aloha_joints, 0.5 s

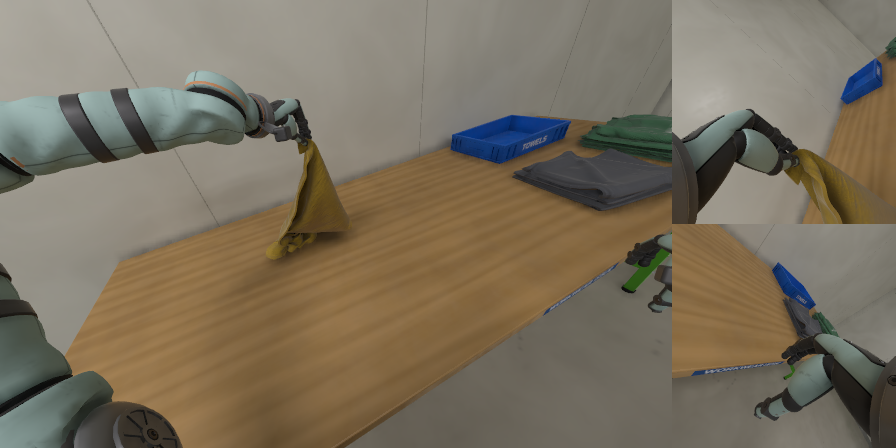R joints 76 55 -39 105 76 -98 79, 640 -168 111, 14 1 -99, 99 10 14, 68, tips 13 -1 105, 17 80 105, 4 80 105. L joints 28 132 -2 110 79 -39 80, 586 400 333, 56 10 -82, -81 -15 -57, 0, tips 13 -30 105, 18 -41 105, 3 -41 106. Torso joints 130. Base. Head 35 22. Camera 223 55 450, 62 53 -58, 55 -82 -16
[0.487, 2.311, -0.039, 1.918, 1.370, -0.683, 1.404, 0.00, 0.013, -0.030, 0.105, 0.018, -0.041, 0.105, 0.003, -0.041, 0.106, 1.322, 0.966, -0.680, 1.824, 1.333, -1.708, 1.387, 0.85, 0.013, -0.001, 0.105, 0.017, 0.080, 0.105, 0.004, 0.080, 0.105, 0.130, 0.000, 0.000, 0.000, 0.610, 0.385]

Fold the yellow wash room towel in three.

[0.235, 2.356, 0.430, 1.880, 1.441, -0.844, 1.484, 0.00, 0.017, -0.061, 0.090, 0.014, -0.020, 0.093, 0.004, -0.030, 0.099, 1.320, 0.965, -0.680, 1.823, 1.330, -1.705, 1.385, 0.85, 0.013, -0.001, 0.105, 0.017, 0.080, 0.105, 0.004, 0.080, 0.105, 0.130, 0.000, 0.000, 0.000, 0.609, 0.385]
